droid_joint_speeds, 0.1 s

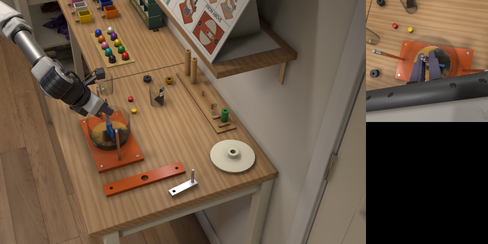R joints -60 103 94 137 123 85 78, 700 4 130, 60 22 -77, 35 -94 0, 9. Torso joints 665. Base. Camera 477 -1037 1028, 30 68 -67, 92 -40 2

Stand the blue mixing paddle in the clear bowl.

[0.02, -0.03, 0.08, 0.00, 0.08, -0.02, -0.03, 1.00, -0.001, 0.000, 0.000, 0.00]
